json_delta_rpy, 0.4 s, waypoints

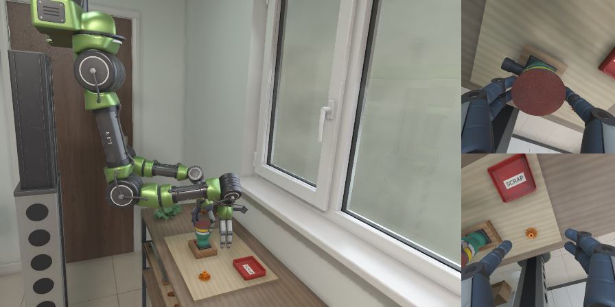R 485 -303 974, 0 0 -100, -29 -96 0, 84, tips 0 -51 145, 12 50 147, -12 50 147. L 501 -66 906, -1 1 -100, 35 -94 -1, 67, tips 0 44 145, 12 -40 146, -12 -40 146. Base. Camera 19 -1214 1526, 45 87 -22, 89 -45 6

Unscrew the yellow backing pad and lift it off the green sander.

{"right": {"position": {"x": 0.2, "y": 0.4, "z": 0.1}, "thumb": {"thumb_x": 0.0, "thumb_y": -0.3, "thumb_z": 0.0}, "index": {"index_x": 0.0, "index_y": -0.3, "index_z": -0.4}, "middle": {"middle_x": 0.0, "middle_y": -0.3, "middle_z": -0.4}}, "left": {"position": {"x": 0.5, "y": -0.6, "z": 2.1}, "rotation": {"roll": -0.4, "pitch": -0.7, "yaw": 2.6}, "grip": 0.41, "thumb": {"thumb_x": 0.0, "thumb_y": -14.1, "thumb_z": -1.0}, "index": {"index_x": 0.0, "index_y": 9.9, "index_z": -1.0}, "middle": {"middle_x": 0.0, "middle_y": 9.9, "middle_z": -1.0}}, "base": {"forward": -0.1, "left": 0.1, "turn_left": 0.0}}
